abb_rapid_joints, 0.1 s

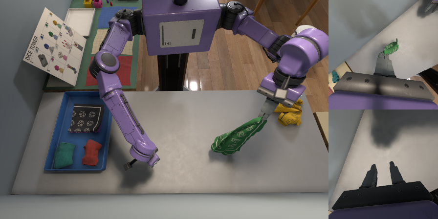R joints 103 19 50 56 -33 -79 -83, 647 -189 928, 2 6 -100, -76 -65 -5, 37. L joints 93 32 130 80 12 147 -72, 598 198 1252, 36 -8 -93, -75 -62 -24, 2. Torso joints 778. Base. Camera 784 -129 1757, -42 3 -91, 9 100 -1
T_ROB_R: MoveAbsJ [103.3,19.3,49.8,56.3,-32.6,-79.1,-82.9], vmax, fine, tool0;
T_ROB_R: g_MoveTo 36.6;
T_ROB_L: MoveAbsJ [93.4,31.7,129.6,79.5,11.8,147.2,-72.2], vmax, fine, tool0;
T_ROB_L: g_MoveTo 1.9;
Set_torso [778.4];
Set_base [0.0,0.0,0.0];

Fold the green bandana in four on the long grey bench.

T_ROB_R: MoveAbsJ [103.3,19.3,49.8,56.3,-32.5,-79.2,-83.0], vmax, fine, tool0;
T_ROB_L: MoveAbsJ [93.4,31.6,129.6,79.3,12.0,147.0,-72.5], vmax, fine, tool0;
Set_base [-0.1,0.0,0.0];
